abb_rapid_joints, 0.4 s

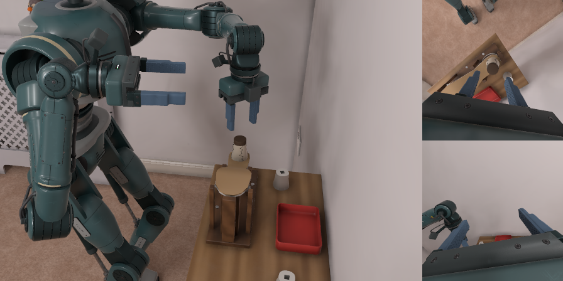R joints 23 41 35 143 -114 82 13, 403 -315 1259, 95 30 -7, 30 -96 0, 110. L joints 93 -6 -79 61 -91 101 -157, 483 -91 1054, -1 0 -100, 71 71 -1, 55. Torso joints 411. Base. Camera 627 -955 1594, -21 80 -56, 97 25 0
T_ROB_R: MoveAbsJ [23.3,41.3,34.7,143.2,-114.2,82.3,13.2], vmax, fine, tool0;
T_ROB_R: g_MoveTo 110.0;
T_ROB_L: MoveAbsJ [93.3,-6.4,-79.2,61.3,-91.5,100.9,-157.1], vmax, fine, tool0;
T_ROB_L: g_MoveTo 54.9;
Set_torso [410.7];
Set_base [0.0,0.0,0.0];

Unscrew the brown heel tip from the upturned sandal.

T_ROB_R: MoveAbsJ [23.3,41.3,34.7,143.2,-114.2,82.3,13.1], vmax, fine, tool0;
T_ROB_L: MoveAbsJ [92.7,-6.9,-79.6,60.7,-91.8,100.6,-158.0], vmax, fine, tool0;
